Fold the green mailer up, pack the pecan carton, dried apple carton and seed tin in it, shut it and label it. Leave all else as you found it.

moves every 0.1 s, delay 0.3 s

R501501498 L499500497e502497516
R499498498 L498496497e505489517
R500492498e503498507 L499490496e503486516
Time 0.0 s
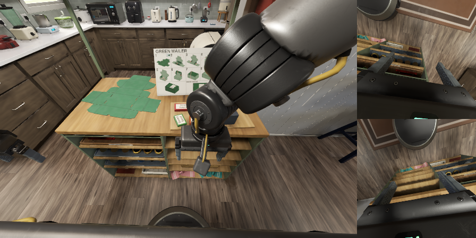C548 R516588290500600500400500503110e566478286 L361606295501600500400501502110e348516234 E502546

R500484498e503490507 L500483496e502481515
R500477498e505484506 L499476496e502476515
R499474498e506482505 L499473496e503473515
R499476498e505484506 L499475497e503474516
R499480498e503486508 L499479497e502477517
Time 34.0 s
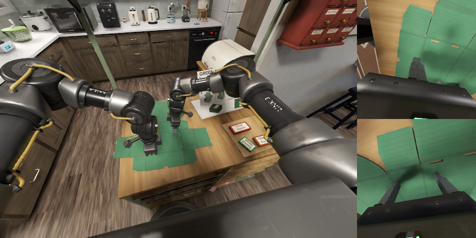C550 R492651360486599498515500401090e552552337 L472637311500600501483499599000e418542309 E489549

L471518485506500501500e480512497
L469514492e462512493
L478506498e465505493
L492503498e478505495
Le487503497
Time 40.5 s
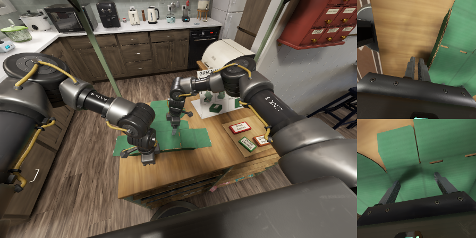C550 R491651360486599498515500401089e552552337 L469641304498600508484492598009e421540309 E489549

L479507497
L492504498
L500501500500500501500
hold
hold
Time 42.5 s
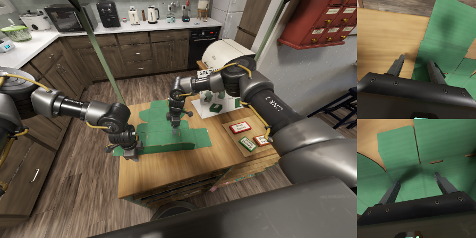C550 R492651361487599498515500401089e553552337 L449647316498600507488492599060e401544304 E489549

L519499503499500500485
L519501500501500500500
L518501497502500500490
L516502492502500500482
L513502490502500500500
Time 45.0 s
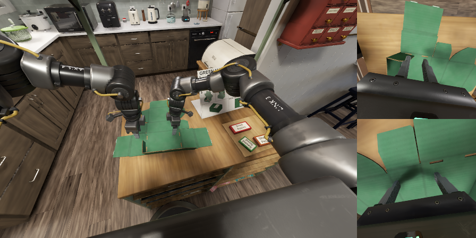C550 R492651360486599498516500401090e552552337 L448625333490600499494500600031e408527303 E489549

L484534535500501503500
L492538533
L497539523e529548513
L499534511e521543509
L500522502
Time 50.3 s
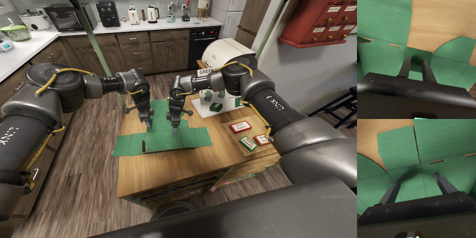C550 R492649360486599498516500401090e553551337 L457642360500600500486500599028e425546310 E489549

L501509497
hold
L498502497
L495488497
R502506497500501500475 L489471496
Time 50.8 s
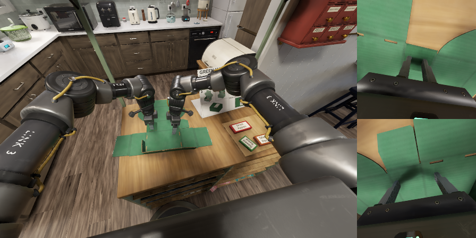C550 R492649360486599498516500401090e553551337 L460648361500600500486500599028e429551311 E489549

R502489493 L480464496
R503469487500501500460e502480500 L475468493499500500524
R505455481501500500469 L485473488
R510457474502500499474 L501481482500500499540
R516471465504501497500 L514499480500500497533
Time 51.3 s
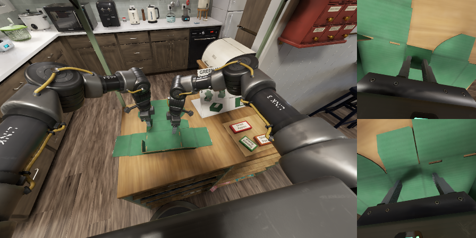C550 R492648359487599498516500401072e554550336 L456638360500600500486500599028e423543309 E489549

R521483460505501496493 L518517482501500494533
R523492456506501496500e508491499 L519532484501500492500
R523495454506501496494e504492499 L516538486501500491506
R524496452506501495500e498492499 L510536489500500494500
R524497452506501495496e489492498 L504532493500500497500
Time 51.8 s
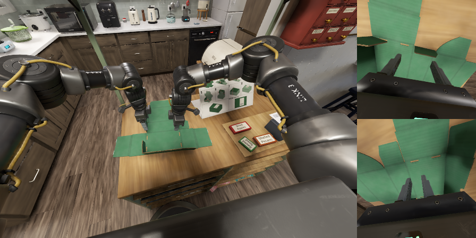C550 R498631345489599504515505401025e562537336 L456634353505600501487499599084e414541308 E489549

R521501452505501496500 L502522497
R517505451504501497500e473495497 L501513498
R513512450e464498495 L500509498
R508518453e464509496 L500512497
R504527470
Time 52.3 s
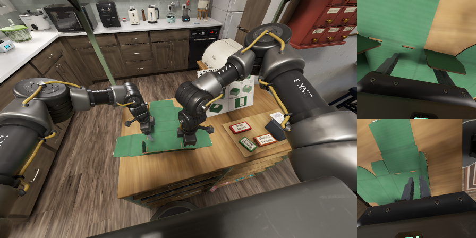C550 R510629321495599515514516402015e559531335 L461651350514599502487500599090e411554307 E489549

R502535489
R501538503500500499500
R500536508
R499522506
hold
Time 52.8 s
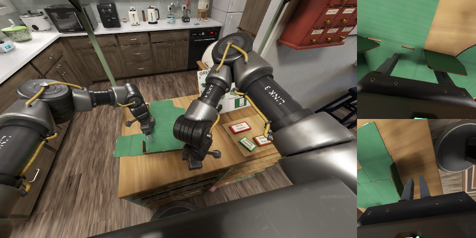C550 R514640304497598517513517402015e540538334 L462651351514599502487500599090e412554308 E489549

hold
hold
R500501499
hold
R500502500
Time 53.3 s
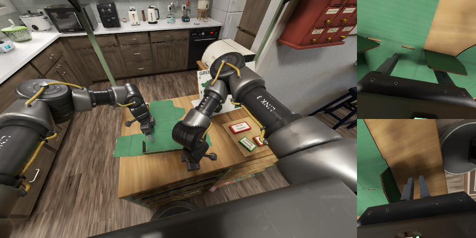C550 R514649306498598517514518403015e542548335 L461651350514599502487500599090e412554308 E489549

R499501500
R499501500
hold
hold
hold
R509503511500500500505
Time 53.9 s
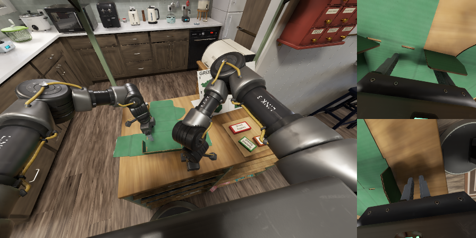C550 R514649307497598517514518403015e542548335 L461651350514599502487500599090e412554308 E489549

R517505522499501500519
R517504526
R510501523500500500521
R502499519
R496498516500500499512
R489496515496501499500
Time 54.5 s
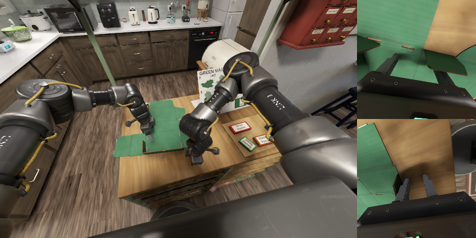C550 R519650314497599516513517402034e555548337 L461651350513599502487500599090e411554308 E489549

R483494514492501499500
R478493511490500499500e501492500
R475492508489500499495
R475491505491500499500
R478492502494500499485
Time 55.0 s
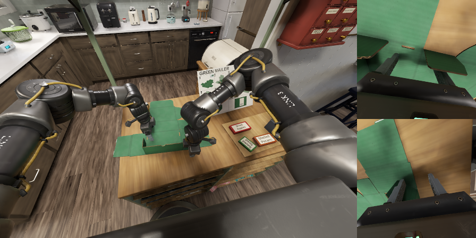C550 R516648323499599511513511401060e561546337 L461651350513599502487500599090e412554308 E489549

R480495500
R481499499500500500485
R482501496
R484502493502500500481
R487502490
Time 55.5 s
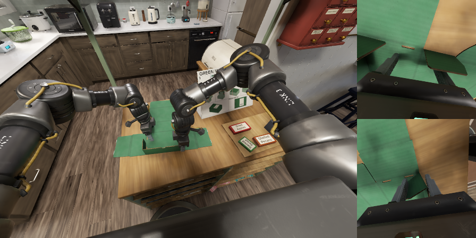C550 R504644325501600498513498401045e555543337 L461651350513599502487500599090e412555308 E489549

R489502487502500501500
R494502491
hold
R498502498499499500494
hold
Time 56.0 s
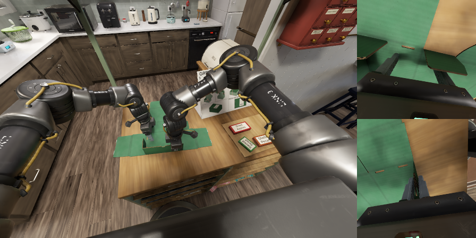C550 R497644322500600501513501401013e547543336 L461651350513599502487500599090e412555308 E489549

R500502496499499500500 L500512498
hold
R500501496498499500520
R500500497
R499492499498499500539
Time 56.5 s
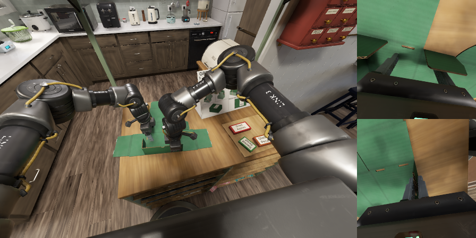C550 R496644321500600503512503401010e546543335 L461651350513599502488500599090e412554308 E489549

R499479506e506482499
R500466510499499499511
R501456511 L500512498
R510462517499499498494
R524482528499497496500
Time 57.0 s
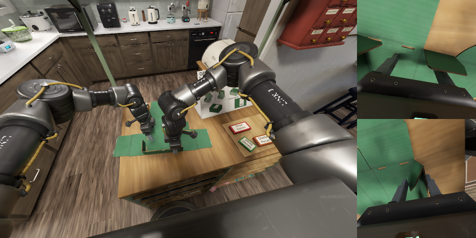C550 R496639322499600502513502401049e547539335 L461651350514599502488500599090e412554308 E489549

R534498538499496494488
R538506540500496493500e515500501
R537508541500496492494
R536509541500495493500
R531514541500496494497
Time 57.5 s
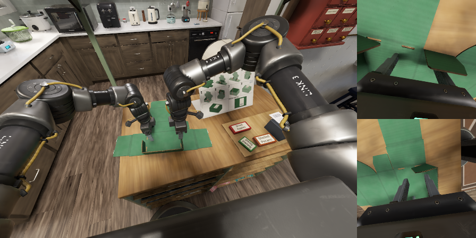C550 R504624334505600501517500401037e556527334 L461651350514599502488500599090e412554308 E489549

R523523541500497495500
R513532541
R503538538501499498500
R497539530
R497537518e477541503
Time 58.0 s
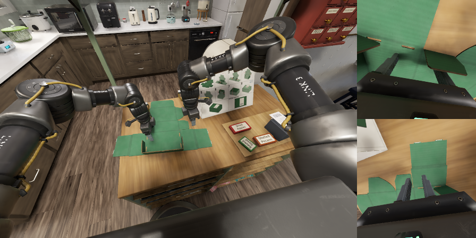C550 R521630356516599501524497403028e561529335 L461651350513599502488500599090e412554308 E489549

R498528507e483534501
R499516501
R500506499500500500500
hold
R500502499
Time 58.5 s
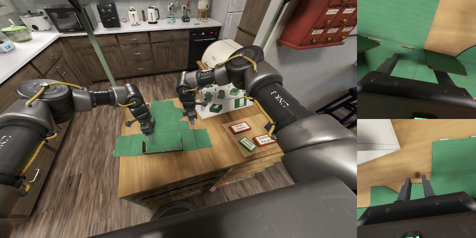C550 R522647369518598502525497403028e555545337 L461651350514599502488500599090e412554308 E489549

R499506498500501500500
R498512496500502500500
R497513495
R496508497
R496504498
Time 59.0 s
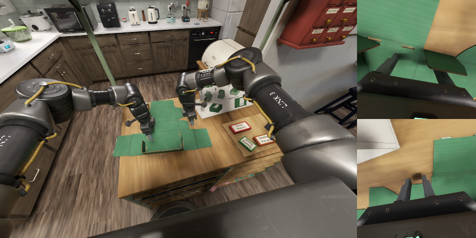C550 R521648369517598502525498403028e554546337 L461650350513599502488500599090e412554308 E489549

R495503498
R495502499502499501500
R495501499506498502500
R495499499510498503500
R495498499511498504500
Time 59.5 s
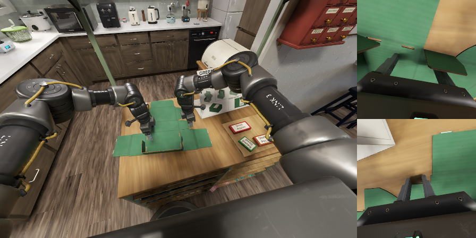C550 R520651368518598502523498403028e552548337 L461651350513599502488500599090e411554308 E489549

R494498499511497505500
R494499499510497504500
R493500498508500503500e501512501
R493501497505506502500e496516501
R493502497503511502500
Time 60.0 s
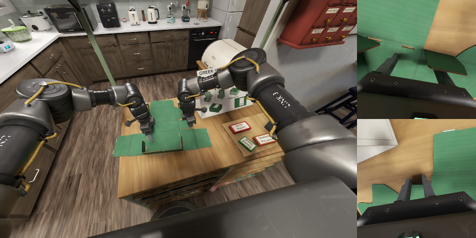C550 R520650368514597520525516405028e558546337 L461650350513599502487500599090e411554308 E489549

R495502496502513502500
R495500497500510502500
R493496498497506504500
R490491498493502507500
R488489498491499509500
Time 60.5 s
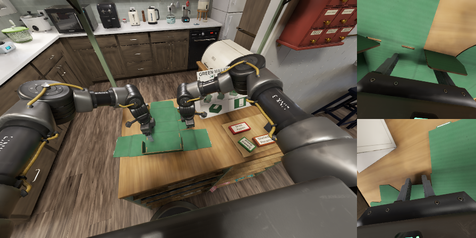C550 R519651368516595528512527404028e558550338 L461652350513599502487500599090e412555308 E489549

R486490497489498510500
R485492497488497510500
R482493497488496508500
R481495496488496504500
R479495496491497501500
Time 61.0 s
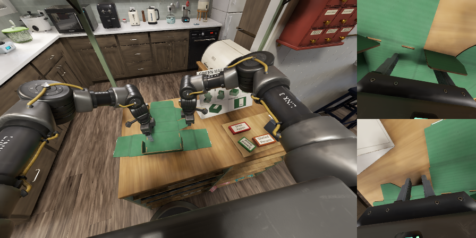C550 R517646368507598517506516402028e564548338 L461652350513599502487500599090e412555308 E489549

R476495496
R475497496
R476501497
R478505497
R479510496
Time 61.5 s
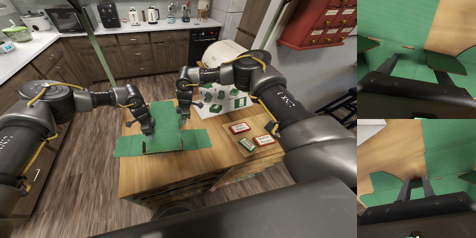C550 R508641366500600500512500401028e559547337 L461652350514599502487500599090e412555308 E489549

R481514496
R485518497
R489519498
R493518498
R496516498
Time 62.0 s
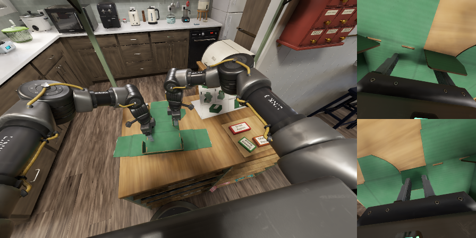C550 R496644365500600500511500401028e547550336 L461652350513599502487500599090e412555308 E489549

R499511499
R501507499
hold
R504496499 L504504494500500500496
R508479500e498485500 L512488486500501499500
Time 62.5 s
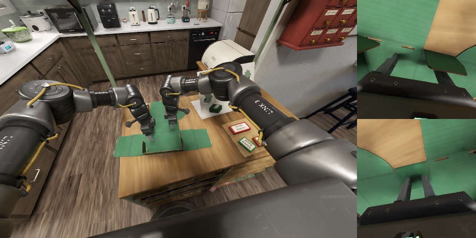C550 R492651364500600500511500401028e542555335 L461652350513599502487500599090e412555308 E489549

R516466501 L522479474500501499487
R526462499 L529480462
R527469505499500500472 L529497461500500500497
R518479519 L520516473
R505496530 L510523487500500500500e512516503
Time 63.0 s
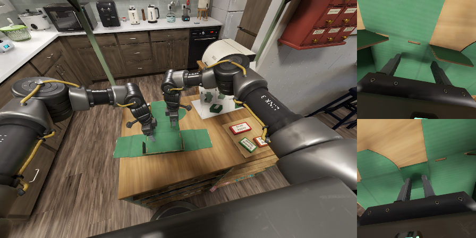C550 R495643364500600500511500401028e547547334 L466647344514599501488500599077e412552306 E489549

R496516534499500499500 L502519495
R495529524 L499511498
R498535507 L499511498
R503533496 L499512498
R504521494
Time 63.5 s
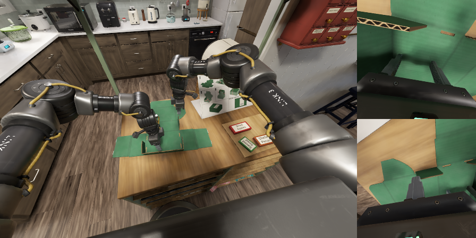C550 R501635377500600499511499401000e546544334 L475650333514599502488500599074e414555308 E489549

hold
L499512498
hold
R504502494
R505502492500499499500
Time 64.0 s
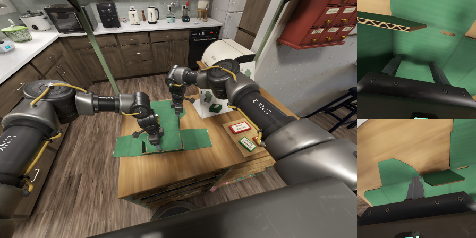C550 R500646380500600499512499401000e540553334 L475651334514599502488500599074e414555309 E489549

R505502491
R504501490501500499500
R503496489504500500500
R502488489508500501500
R502484485510500501500e517487503
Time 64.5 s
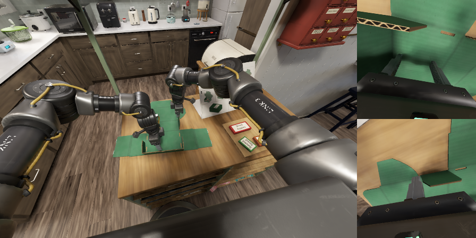C550 R500645379500600500513500401000e542552335 L475651334514599502488500599074e415555309 E489549

R502483482511500501500
R502483478511500502500
R503486475511500502500
R503491473511500502500
R503495471512500501500
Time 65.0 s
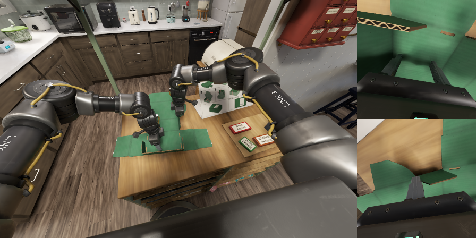C550 R501638374499599517513517402000e554544337 L475651334514599502489500599074e415555309 E489549

R503499471511500501500
R503504472510500501500e491504500
R503508475508500500500
R502511479505499500500
R501512485503499500500
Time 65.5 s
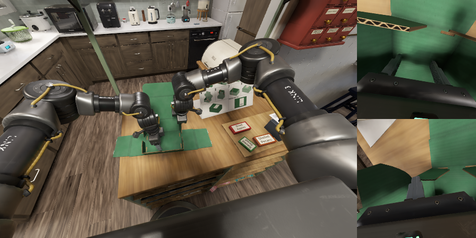C550 R503631362495591541511541410000e560539337 L475651334514599502489500599074e415555309 E489549

R500512491e494505500
R500511496 L499500498
L499480497
L500458498
L500447498
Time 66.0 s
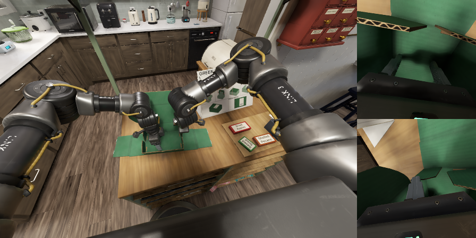C549 R504632353493586551511552415000e554538337 L475651334514599502489500599074e415555309 E489549

L492456491502497500517e487469494
L478469482506493500500
L466482474510490500533
L461488471511488500500
L469494476509490500500
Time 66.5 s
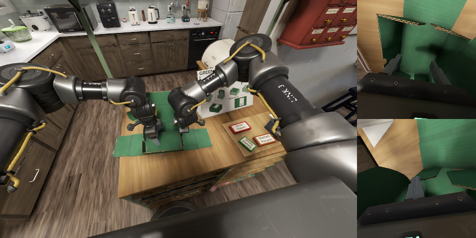C550 R504631352493586551511552415000e553537336 L473631332514599504487498599077e410542307 E489549

L485498488
hold
hold
hold
hold
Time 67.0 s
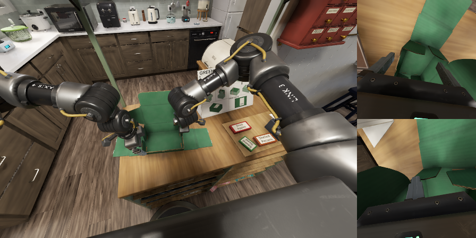C549 R504631353494586551511551415000e554536336 L459624320513597522471482594110e394536300 E489549

L500514499
L499525500499500501500
L498522507
L498513515
L498507518
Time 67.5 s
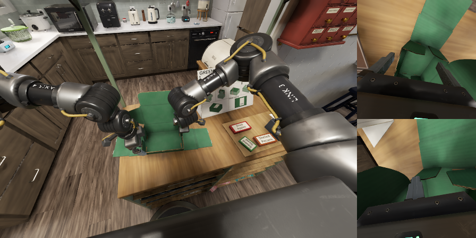C550 R504631353493586551511551415000e554536336 L458626320512597522471483594110e394537300 E489549

L498506517
L499507513e500507501
L500508508e500506501
L500508504
L500509501
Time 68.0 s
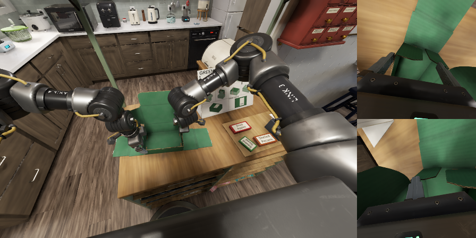C550 R504631352493586551511551415000e554536336 L457632326511597521471483594110e394543301 E489549

L500511500
R499508500 L500513500
R500501499 L500513501
R500491498
R504477494e504472495
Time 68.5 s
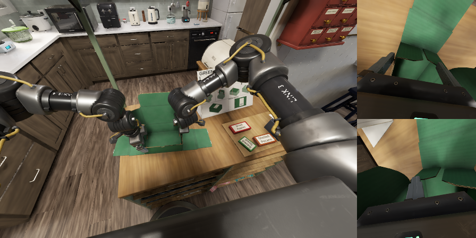C549 R504632353493586551511551415000e553537337 L457635329511597523471481594109e394545302 E489549

R509466493e509461492
R515466504
R521473518
R520485524499501500500
R516496519
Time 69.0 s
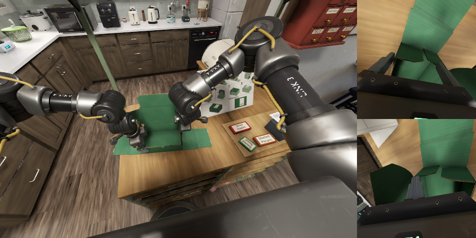C550 R506622350493586551512551415000e554525333 L457636329511596525471479594110e394546301 E489549

R519504502
R525510485499498499500
R527518476496485494500
R526524476492472489500
R525526478490465486500
